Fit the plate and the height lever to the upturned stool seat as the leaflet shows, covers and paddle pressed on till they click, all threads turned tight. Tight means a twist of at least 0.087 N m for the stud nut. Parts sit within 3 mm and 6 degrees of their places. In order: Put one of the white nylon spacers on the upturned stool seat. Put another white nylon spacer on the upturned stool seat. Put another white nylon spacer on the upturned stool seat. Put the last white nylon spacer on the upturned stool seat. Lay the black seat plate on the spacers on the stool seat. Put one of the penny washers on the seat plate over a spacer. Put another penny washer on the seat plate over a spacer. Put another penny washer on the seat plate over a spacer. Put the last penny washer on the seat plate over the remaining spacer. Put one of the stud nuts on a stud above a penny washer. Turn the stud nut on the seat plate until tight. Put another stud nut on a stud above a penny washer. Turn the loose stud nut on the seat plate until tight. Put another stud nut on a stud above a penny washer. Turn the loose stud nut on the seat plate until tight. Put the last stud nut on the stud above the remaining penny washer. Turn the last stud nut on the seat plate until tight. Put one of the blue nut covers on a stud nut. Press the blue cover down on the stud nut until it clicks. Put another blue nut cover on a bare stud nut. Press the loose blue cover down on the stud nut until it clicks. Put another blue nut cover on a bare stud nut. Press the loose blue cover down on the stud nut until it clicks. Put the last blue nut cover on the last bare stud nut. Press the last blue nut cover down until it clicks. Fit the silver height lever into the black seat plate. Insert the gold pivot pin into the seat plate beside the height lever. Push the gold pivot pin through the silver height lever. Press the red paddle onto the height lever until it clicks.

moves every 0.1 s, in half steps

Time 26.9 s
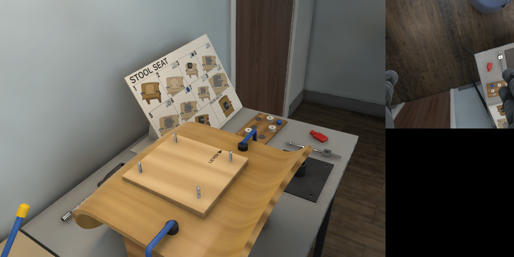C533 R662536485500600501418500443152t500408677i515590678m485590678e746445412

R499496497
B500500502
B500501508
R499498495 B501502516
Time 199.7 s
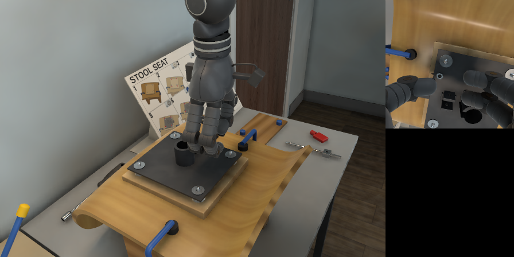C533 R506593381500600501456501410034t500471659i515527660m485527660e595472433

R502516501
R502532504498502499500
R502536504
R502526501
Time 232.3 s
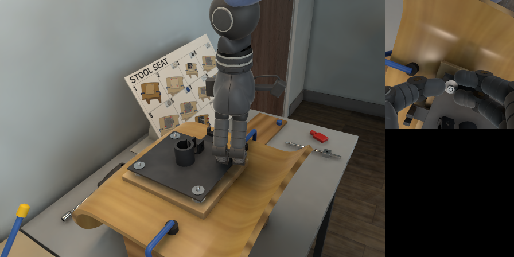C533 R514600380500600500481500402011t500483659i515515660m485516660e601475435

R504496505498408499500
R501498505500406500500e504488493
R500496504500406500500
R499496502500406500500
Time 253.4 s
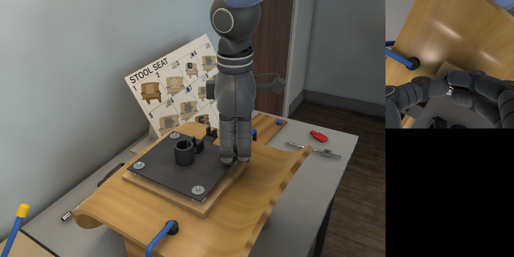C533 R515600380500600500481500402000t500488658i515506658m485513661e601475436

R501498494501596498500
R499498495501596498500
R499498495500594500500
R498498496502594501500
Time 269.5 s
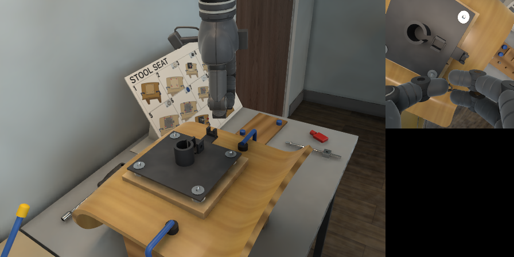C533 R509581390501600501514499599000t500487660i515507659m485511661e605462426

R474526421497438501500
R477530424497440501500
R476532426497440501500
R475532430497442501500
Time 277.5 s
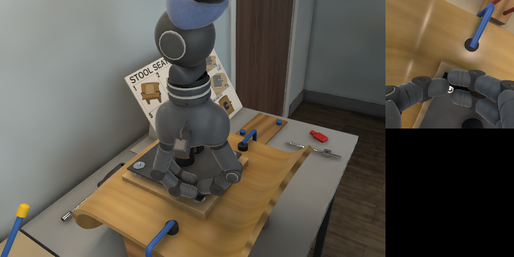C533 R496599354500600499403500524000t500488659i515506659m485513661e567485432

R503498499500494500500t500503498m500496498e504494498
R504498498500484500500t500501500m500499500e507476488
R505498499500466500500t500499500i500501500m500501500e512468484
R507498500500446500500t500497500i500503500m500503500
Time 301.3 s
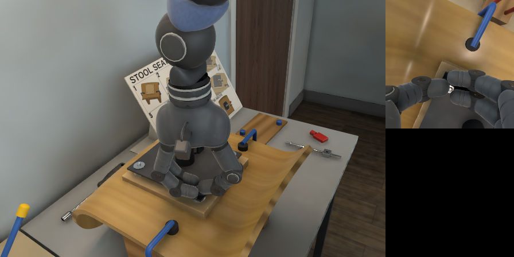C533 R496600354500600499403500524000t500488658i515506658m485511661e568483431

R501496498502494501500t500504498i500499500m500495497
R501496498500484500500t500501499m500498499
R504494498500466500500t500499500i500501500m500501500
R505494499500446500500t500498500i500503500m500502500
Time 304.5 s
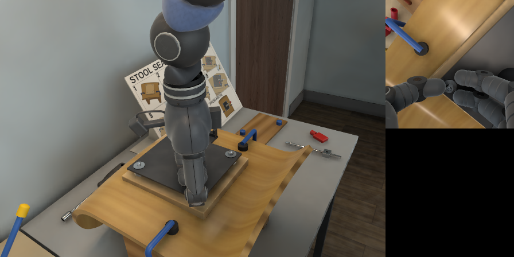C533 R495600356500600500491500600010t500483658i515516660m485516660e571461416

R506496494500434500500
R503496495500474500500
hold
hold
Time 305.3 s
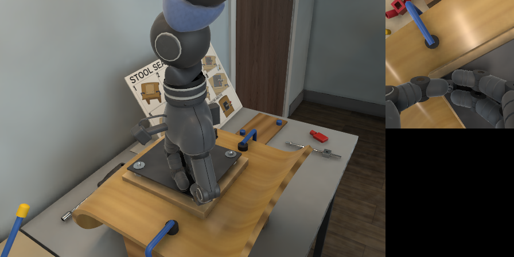C533 R495600355500600500462499593003t500487658i515512660m485513660e571460414

Rt500503500i500495500m500501500
Rt500499500i500500499m500499499
Rt500501498i500500499m500497498
R503498499t500503497i500499498m500495497
Rt500504497
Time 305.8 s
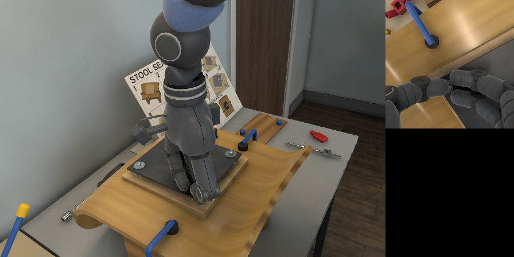C533 R495600355500600500462500593001t500487658i515509659m485512660e571460414

R503498499500520500500i500497499m500494498
R502498501500548500500
R502496504500574500500t500505498
R502498504502590501500
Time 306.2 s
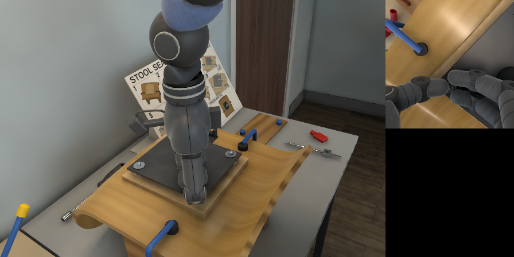C533 R494600356500600500502500600000t500487658i515506658m485512661e571462416

R504498505502598501500
R504498505502600501500
R506498506502598501500
R506498506502598501500
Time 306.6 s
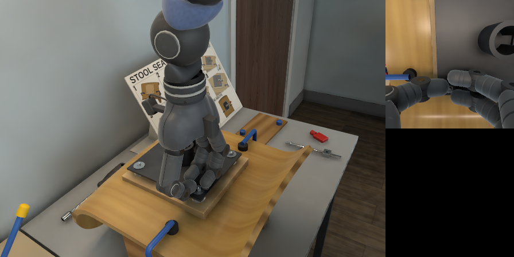C533 R495600357500600500568499573000t500487658i515506658m485512661e571466420

R509498505502598501500
R510498503502600501500e502518517
R510498503502600501500e503518515
R509498501502598501500m500494496e500520516
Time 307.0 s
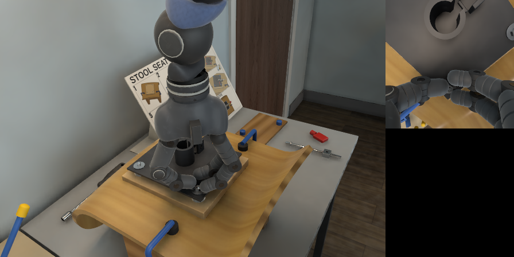C533 R496600358500600500599500516000t500487659i515506658m485512661e572469423

R509498501500596500500e500522516
R510498499500594500500
R510498499502592501500
R509498496502596501500
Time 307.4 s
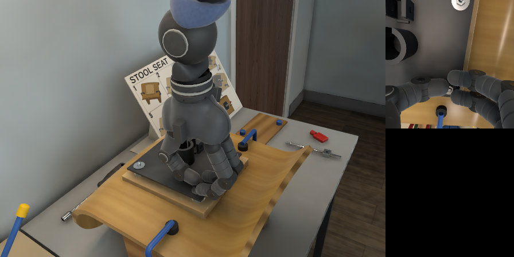C533 R497600358500600500581500441000t500487659i515506658m485512661e573472426

R507498495500596500500
R506498494500596500500
R506498494501594498500
R504498493501594498500
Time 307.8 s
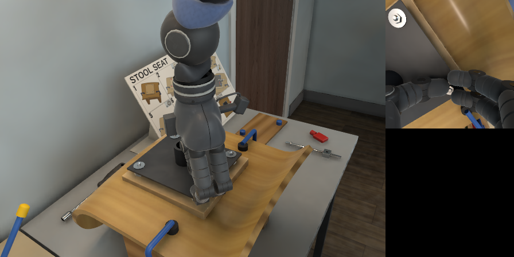C533 R498600357501600499531499405000t500488658i515506658m485513661e572476428

R504498493502594501500
R502498492502592501500
R501498494500594500500
R500498493500596500500
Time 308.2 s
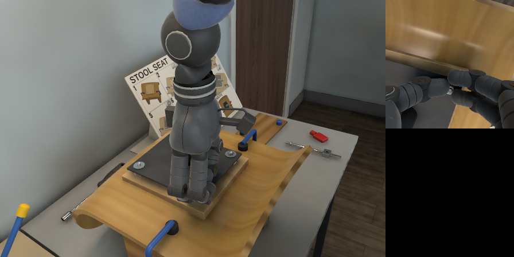C533 R498600355500600499454499411000t500488658i515506658m485513661e571479429

R499498495502596501500
R499498495502594501500
R496498495500594500500
R496498495500596500500
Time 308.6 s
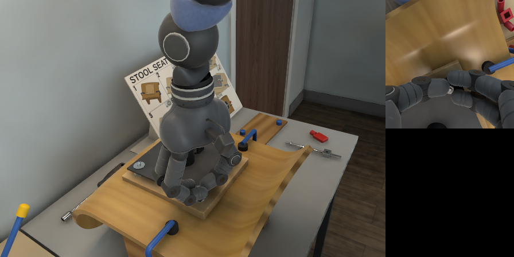C533 R497600354500600499411500454000t500488658i515506658m485513661e569480430

R497498498502596501500
R496498500502594501500
R496498500499576502500
R498498499499540502500
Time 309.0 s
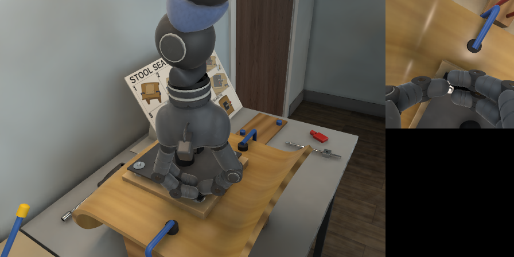C533 R496600354500600499402500522000t500488658i515506658m485513661e568483430

hold
hold
R503498499500492500500t500504498i500499500m500494497
R503498499500484500500t500501499m500498499
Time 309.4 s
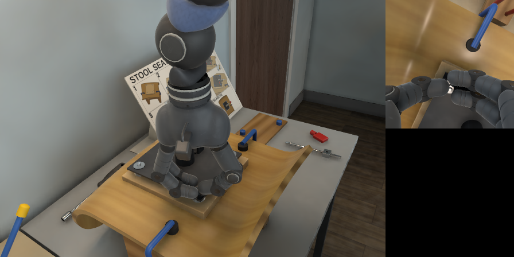C533 R496600354500600499402500522000t500488658i515506658m485513661e568483431

R504498500500466500500t500499500i500501500m500501500
R505496499500446500500t500498500i500503500m500502500
R507496500500426500500t500496500i500504500m500504500
R508496498500410500500t500496500i500507501m500504500
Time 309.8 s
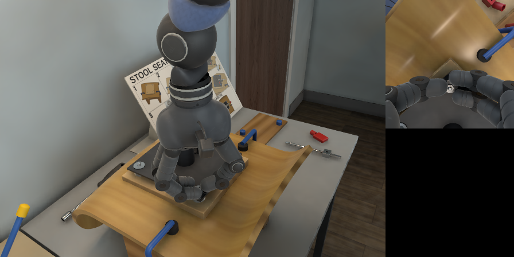C533 R497600354500600500403500476005t500485658i515509658m485515660e568481430

R509498501500404500500i500507501m500502500e510492499
R508498502500404500500i500505502
R508496502498406499500i500503501
R505496503498406499500i500502501
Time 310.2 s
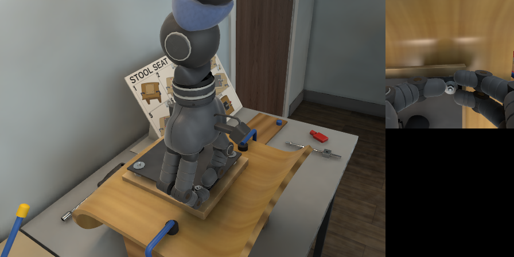C533 R498600355500600499442500418010t500483658i515515660m485517661e570479429

R505498503500406500500
R505498503500406500500
R504496505500406500500
R501496505500406500500
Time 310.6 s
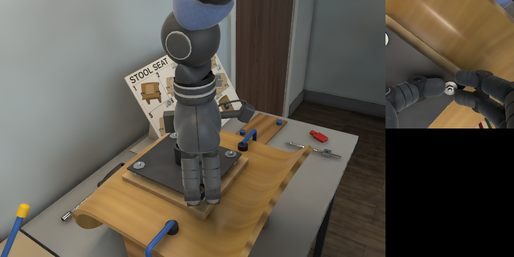C533 R498600356500600500509500400011t500483658i515516660m485517661e571477428

R500496504500406500500
R501498503498406499500
R499498502498408499500
R498496503500406500500
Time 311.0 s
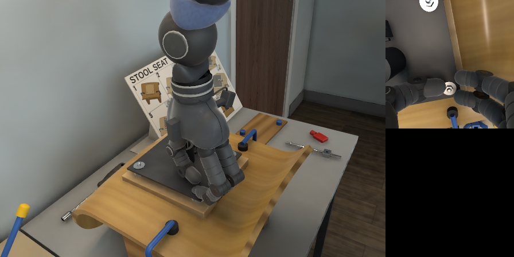C533 R498600357501600500571499430011t500483658i515516660m485517661e572475427

R498496503499406502500e502484489
R497496501499406502500
R496496500499406502500
R496498500500404500500
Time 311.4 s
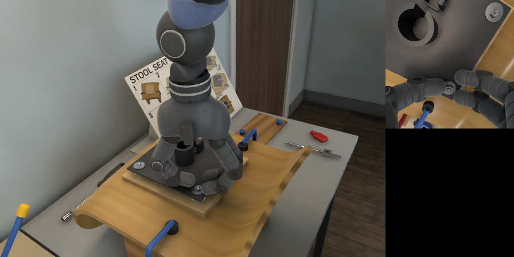C533 R496600358501600500600499493011t500483658i515516660m485517661e572470424

R497498498500402500500
R498498496500402500500
R498496496500402500500
R497496494500402500500
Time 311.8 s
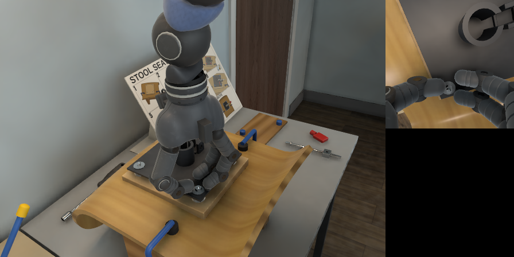C533 R495600358501600501584499554011t500483658i515516660m485517661e571467421

R498496492497402501500
R500496493498402499500
R501496494500402500500
R502496492500402500500
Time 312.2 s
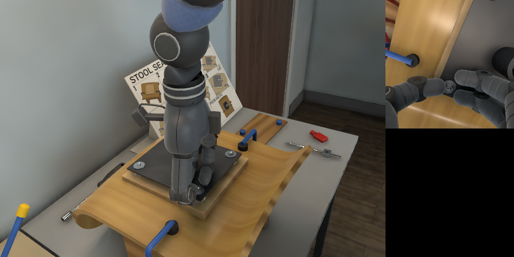C533 R495600356500600501517499599011t500483658i515516660m485517661e571463418

R503498490498402499500e502488489
R504498493497406501500e504488489
R505496496499436502500e503494495
R504496498500474500500
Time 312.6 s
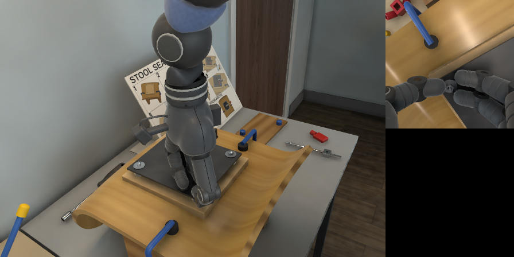C533 R495600355499600500462499593011t500483658i515516660m485517661e571460415

hold
R501498498
hold
hold
Rt500505500i500495500m500494499
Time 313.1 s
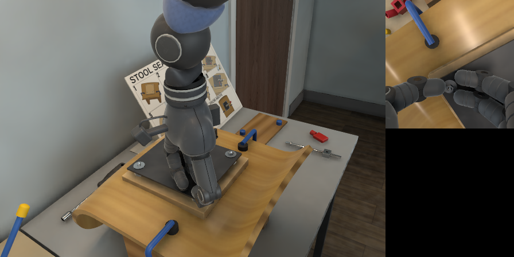C533 R495600355500600500462500592011t500483658i515516660m485516660e571460414

hold
Rt500505500i500495500m500495500
Rt500504500i500495500m500499500
Rt500499500i500498500
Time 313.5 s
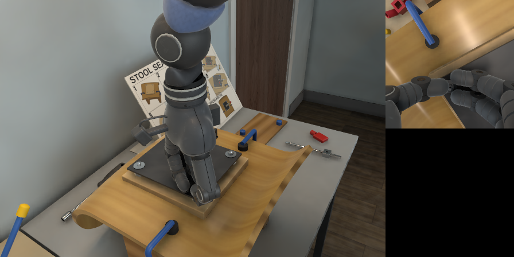C533 R495600355500600500462500592001t500487659i515509660m485513661e571460414

Rt500501498i500500499m500498498
Rt500502497i500499498m500496497
Rt500504497i500498498m500495498
R503496499500510500500
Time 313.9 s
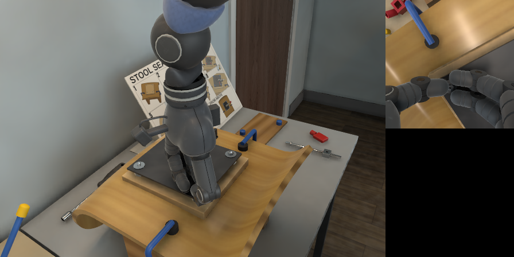C533 R495600355500600500463500593001t500487658i515508658m485512660e571460414

R502496501500534500500t500505498
R501496503500562500500i500499500
R502496504502582501500t500505497i500499500m500494497
R501498505502594501500t500505497i500498500
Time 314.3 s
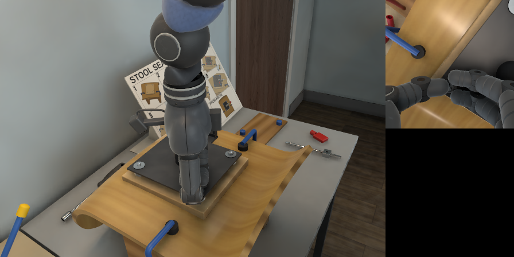C533 R495600356500600501511499599000t500487659i515507658m485512661e571462417

R503498506502598501500
R504498505502598501500
R506498506502598501500
R507496504502600501500
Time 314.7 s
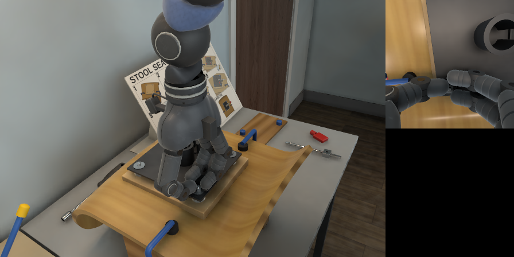C533 R495600357500600501568499573000t500487659i515506658m485512661e571466420

R509496505502598501500
R510498503500598500500
R510498503500600500500
R509496501502598501500e502516513
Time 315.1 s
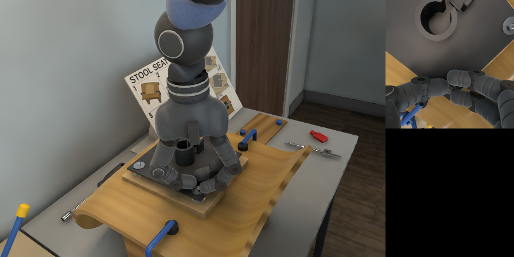C533 R496600358501600500600499498000t500487659i515506658m485512661e572471424

R510496499502596501500e499514509
R509496496502594501500
R509498496500594500500
R509498496500594500500
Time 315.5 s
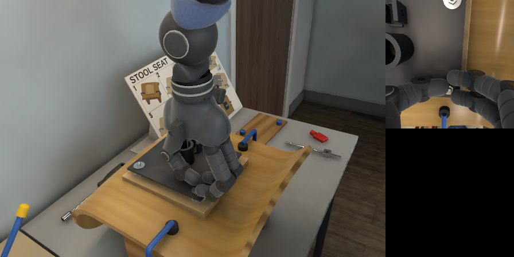C533 R498600357500600500575500434000t500487659i515506658m485512661e572473426

R507496495500596500500
R507496495500594500500
R506496494500594500500
R504498493501594498500
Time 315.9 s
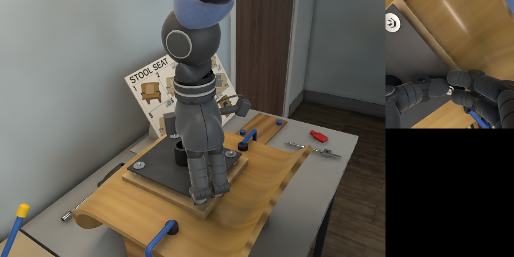C533 R498600356500600499514499401000t500488659i515506658m485513661e572477429

R502498492501594498500
R502498492502596501500
R502498492502594501500
R500498493500594500500t500505497m500492496
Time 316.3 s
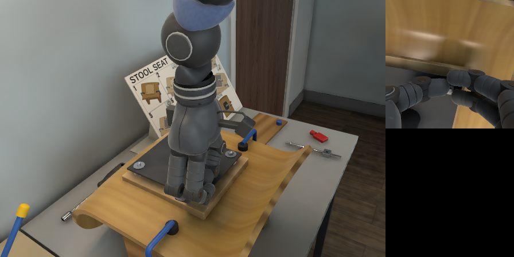C533 R498600355500600500454500411000t500488658i515506658m485513661e570479429

R499498495500594500500
R499498495502594501500
R498498496502594501500
R497498498500594500500
